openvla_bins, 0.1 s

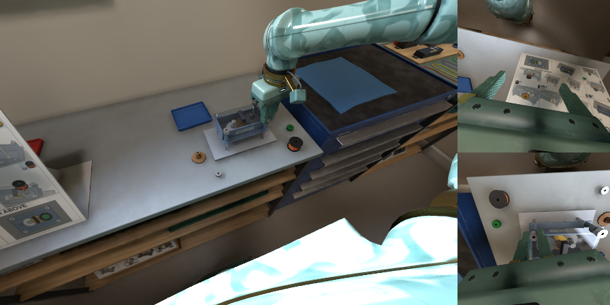R 113 -102 500, 0 57 82, -85 44 -30, 16. L -422 27 193, 1 57 82, -94 29 -19, 110. Base. Head -21 55. Camera 1279, 0 -57 -82

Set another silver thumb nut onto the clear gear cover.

128 128 128 128 154 165 21 128 128 128 128 128 128 255 128 128 128 128 128
